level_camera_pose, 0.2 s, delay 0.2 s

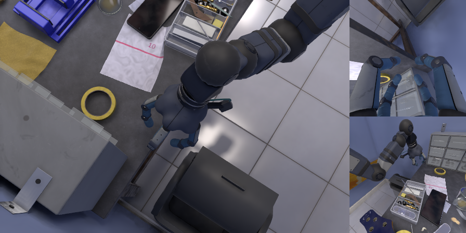R -27 750 135, -37 89 -27, -49 -44 -75, 49, tips 0 -32 147, 32 0 147, 0 32 146, -32 0 146. Camera 1561, 0 98 22, 100 0 0
R493688284463589473451456425049t500500500i500500500m500500500r500500500

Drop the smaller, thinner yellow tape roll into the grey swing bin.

R482687293465592480428460443049m500499500
